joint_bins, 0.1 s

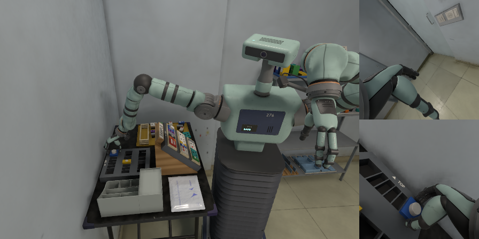R joints -8 115 -89 94 118 32 40, 35 -746 55, 1 0 -100, 23 -97 0, 49, tips 13 8 105, 21 69 106, 4 70 106. L joints 135 40 -83 74 127 -105 97, 534 -6 502, 0 0 -100, -100 0 0, 81, tips 13 10 103, 18 -89 104, 3 -90 105. Torso joints 222. Base. Camera 956 -258 783, -88 -10 -47, -12 99 1

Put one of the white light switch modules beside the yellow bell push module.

127 132 127 130 123 129 133 184 128 128 128 128 127 128 128 127 128 128 128 128 128 128 128 128 255 128 128 128 128 128 128 128 128 128 128 128 128 128
